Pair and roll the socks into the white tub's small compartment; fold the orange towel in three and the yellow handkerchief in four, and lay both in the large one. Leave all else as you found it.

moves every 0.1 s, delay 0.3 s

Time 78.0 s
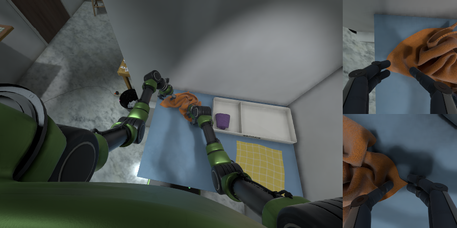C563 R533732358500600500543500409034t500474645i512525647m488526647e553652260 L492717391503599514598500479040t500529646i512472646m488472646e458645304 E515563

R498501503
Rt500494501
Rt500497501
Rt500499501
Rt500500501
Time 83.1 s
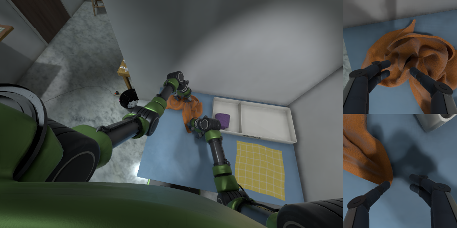C563 R536724334502600499569498427040t500471645i512528647m488528647e556656236 L515717389495599515593510466040t500529645i512472647m488472646e469640308 E515563

R490498519503519502500t500503500i500497500m500498500 L458510497498492496500
R491500517503514501500t500499500i500500501m500500501 L463515499499494497500
R494501512502508501500t500499500 L475513500
Ri500501500 L487509499
R499500501 L496503499
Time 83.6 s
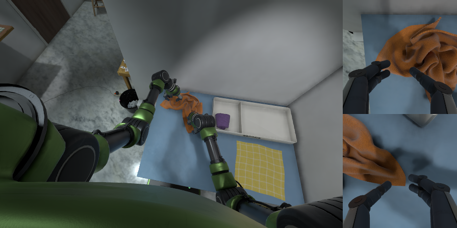C563 R532722341501600503543502410035t500474645i512525647m488526646e556656240 L499716388501599512597502477040t500529645i512472647m488472646e460645302 E515563

hold
hold
hold
R499506500499500499500 L498508500499499500500i500501500
R498513501498501499500t500499501i500501500m500501500 L496516501498498501500
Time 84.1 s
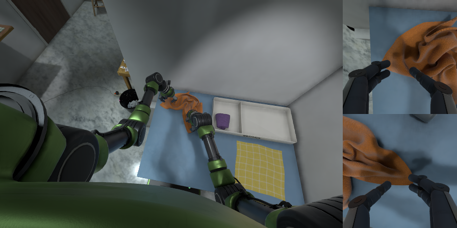C563 R531722344500600504538503408036t500473645i512526647m488526647e555656241 L494719388502599512598501479040t500529645i512472647m488472646e459646301 E515563

R497517502497501499500 L494522502498497501500t500496499i500503499m500503499
R497517502497501500500t500499500i500501500 L494522502498497501500t500499500i500501500m500501500
R497516502498501500500 L495521502498497501500t500497500i500502500m500502500
R498515501498501500500t500499500i500501500m500501500 L495519501498498501500t500500501i500500501m500500501
R498513500t500499500 L496516501498498501500t500497500i500502500m500501500
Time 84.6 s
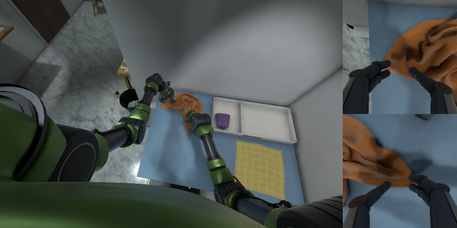C563 R531726344501600501537501407038t500472646i512527647m488527647e555655244 L493724388501599510598501481037t500527645i512473646m488473646e459644305 E515563

R498510501498501500500 L496513500t500501500i500500501
R499507500 L498509500i500500499
Li500499500
Lm500499501
Rt500504501i500495500m500495500 Lt500497500i500504500m500503501
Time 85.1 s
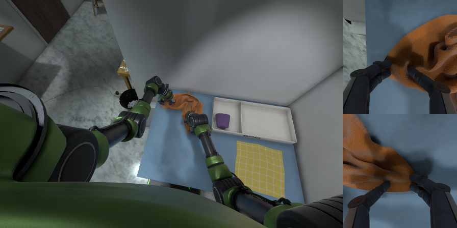C563 R530731345501600499536498407039t500472645i512528647m488528647e554655247 L491731389499600507599502484035t500526645i512474647m488474646e459641310 E515563

Rt500504500m500494500 Lt500496500
R500503499t500505500i500494500 Li500505500m500504500
Rt500506500i500494500m500494500 Lt500496500i500505500m500505500
Ri500494500m500494500 Lt500496500i500505500
Rt500505500i500494500m500494500 Li500505500m500504500
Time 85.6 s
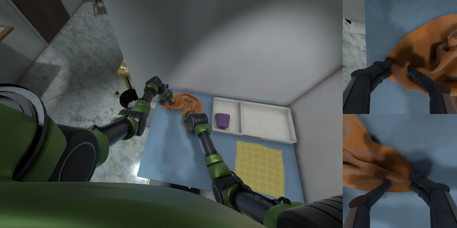C563 R530731346501600498536498407034t500474646i512525647m488525647e554655248 L491732390499600507599502484031t500524645i512477646m488476646e460640311 E515563

Rt500506500i500494500m500494500 Lt500496500i500505500m500504500
Rt500506500i500494500m500494500 Lt500496500i500505500m500504500
Rt500506500i500494500m500494500 Lt500496500i500505500m500504500
Rt500506500i500494500m500494500 Lt500496501i500505500m500504501
Rt500506500i500494500m500494500 Lt500496501i500505500m500504501
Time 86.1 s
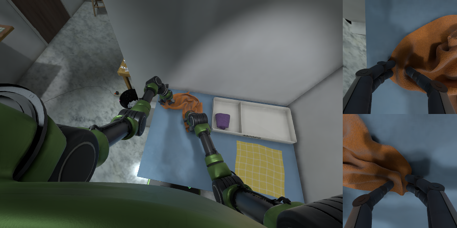C563 R530731346501600498536498407021t500480646i512517647m488519647e554655248 L491732390499600507599502484021t500520645i512483647m488480646e460640311 E515563

Rt500506500i500494500m500494500 Lt500495500i500506499m500504500
Rt500506500i500494500m500494500 Lt500494500i500506500m500505500
Rt500502499i500495499m500494499 Lt500494500i500506500m500505500
Ri500497499m500493500 Lt500494500i500505500m500505500
Rm500493499 Lt500498499i500507499m500505500
